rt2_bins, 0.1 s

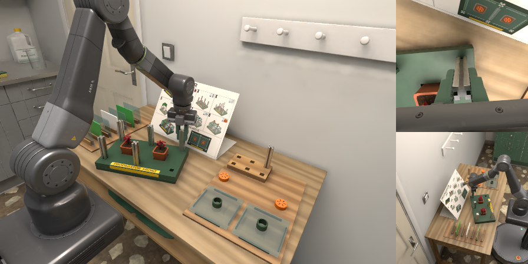R 544 -40 102, 0 0 -100, 40 -91 0, 20. Base. Camera -89 -568 600, 71 50 -50, 60 -80 4

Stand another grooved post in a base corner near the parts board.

0 128 128 128 128 128 128 158 128 128 128
